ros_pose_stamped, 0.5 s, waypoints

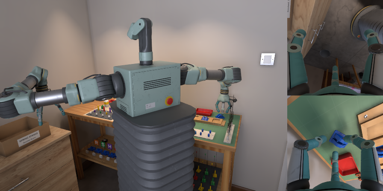R 142 -755 847, 0 1 -100, 43 90 0, 50, tips 0 -33 147, 29 17 146, -29 17 146. L 374 437 1039, 0 0 -100, 0 -100 0, 142, tips 0 82 147, 71 -41 147, -71 -41 147. Base. Camera -761 478 1446, 83 -48 -30, -52 -86 -5
right_pose: {position: {x: 0.1420, y: -0.7553, z: 0.8471}, orientation: {x: -0.220, y: -0.976, z: -0.003, w: 0.000}}
right_gripper: {position: 0.0499}
right_thumb: {thumb_x: 0.0000, thumb_y: -0.0327, thumb_z: 0.1467}
right_index: {index_x: 0.0286, index_y: 0.0165, index_z: 0.1464}
right_middle: {middle_x: -0.0286, middle_y: 0.0169, middle_z: 0.1463}
left_pose: {position: {x: 0.3740, y: 0.4375, z: 1.0390}, orientation: {x: 1.000, y: 0.000, z: -0.001, w: 0.000}}
left_gripper: {position: 0.1421}
left_thumb: {thumb_x: 0.0000, thumb_y: 0.0820, thumb_z: 0.1466}
left_index: {index_x: 0.0711, index_y: -0.0411, index_z: 0.1465}
left_middle: {middle_x: -0.0711, middle_y: -0.0410, middle_z: 0.1465}
base: {forward: 0.0000, left: 0.0000, turn_left: 0.000}

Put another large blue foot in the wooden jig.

right_pose: {position: {x: 0.1420, y: -0.7551, z: 0.8250}, orientation: {x: -0.215, y: -0.977, z: 0.002, w: 0.001}}
right_gripper: {position: 0.0500}
right_thumb: {thumb_x: 0.0000, thumb_y: -0.0328, thumb_z: 0.1467}
right_index: {index_x: 0.0287, index_y: 0.0165, index_z: 0.1464}
right_middle: {middle_x: -0.0291, middle_y: 0.0175, middle_z: 0.1463}
left_pose: {position: {x: 0.3739, y: 0.4379, z: 1.0389}, orientation: {x: 1.000, y: 0.000, z: -0.001, w: 0.000}}
base: {forward: -0.0001, left: 0.0000, turn_left: 0.000}
